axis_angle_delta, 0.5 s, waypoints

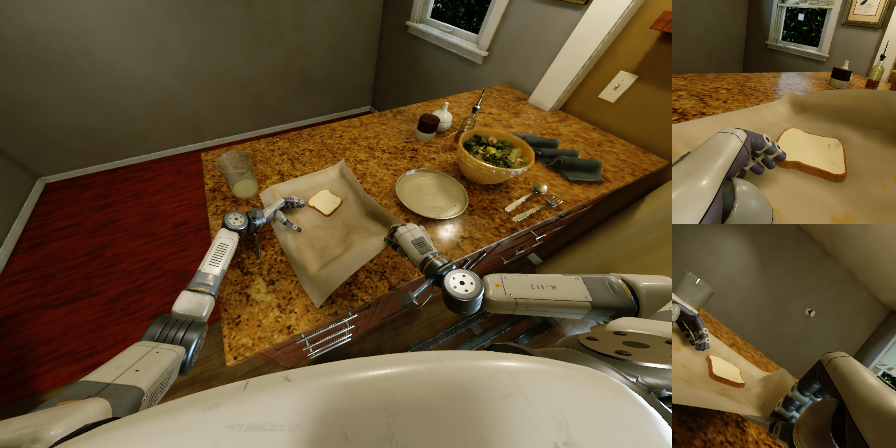R 428 -208 1046, 59 17 -79, 76 22 62, 0, tips 14 39 125, 19 49 125, 5 47 126, -13 47 122, -28 49 109. L 636 35 942, -7 -78 -62, -95 25 -20, 86, tips 16 4 125, 21 -97 125, 4 -97 125, -12 -98 122, -28 -98 106. Base. Head -9 53. Camera 121 -12 1561, 59 -9 -80, -16 -99 0

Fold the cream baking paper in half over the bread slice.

right position: 0.2 0.0 -0.1; rotation: 0.00 0.62 -0.78 0.1; gripper: 0.0; thumb: 0.3 2.0 -0.7; index: 0.0 -1.2 -0.4; middle: 0.0 -0.6 -0.3; ring: 0.0 0.0 0.0; little: 0.0 0.1 0.0
left position: 0.0 0.1 -0.8; rotation: 0.33 -0.93 -0.18 1.1; gripper: 8.5; thumb: -1.6 -0.1 -0.2; index: 0.0 0.0 0.0; middle: 0.0 0.0 0.0; ring: 0.0 0.0 0.0
base: 0.0 0.0 0.0
head: -0.1 0.0
